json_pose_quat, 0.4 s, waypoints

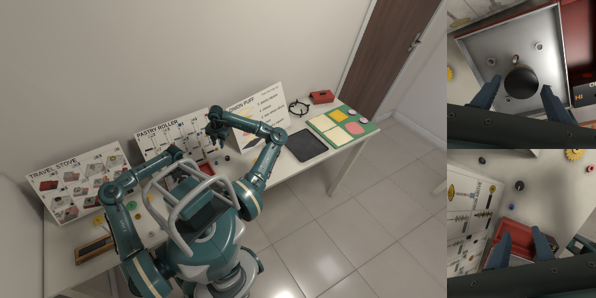R 380 -353 201, 0 0 -100, -92 -39 0, 35. L 384 -115 111, -1 1 -100, -71 -71 0, 68. Base. Camera -271 109 1101, 52 -39 -76, -65 -76 -5
{"right": {"position": [0.380, -0.353, 0.201], "rotation": [0.002, -0.833, 0.553, 0.001], "gripper": 0.035}, "left": {"position": [0.384, -0.115, 0.111], "rotation": [0.003, -0.924, 0.381, 0.006], "gripper": 0.068}, "base": [0.000, 0.000, 0.000]}

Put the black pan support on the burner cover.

{"left": {"position": [0.412, -0.065, 0.169], "rotation": [0.001, -0.941, 0.338, 0.004], "gripper": 0.028}}
